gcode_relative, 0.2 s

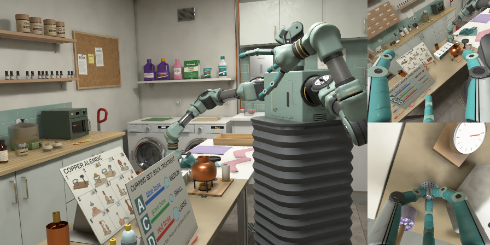R 422 -557 27, 0 0 -100, 65 76 0, 16, tips 0 -17 146, 14 8 146, -14 8 146. L 373 262 570, 40 -82 -40, -86 -48 14, 142, tips 0 82 147, 71 -41 147, -71 -41 147. Base. Camera 1023 1321 569, -33 -93 -13, -94 34 -4

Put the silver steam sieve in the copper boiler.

T1 G91 G1 X0.0 Y0.0 Z0.0 A0.0 B0.0 C0.0 S13.9
T1 M100 (thumb) 0.0 4.3 -0.7
T1 M100 (index) -3.6 -2.1 0.1
T1 M100 (middle) 3.6 -2.0 0.1
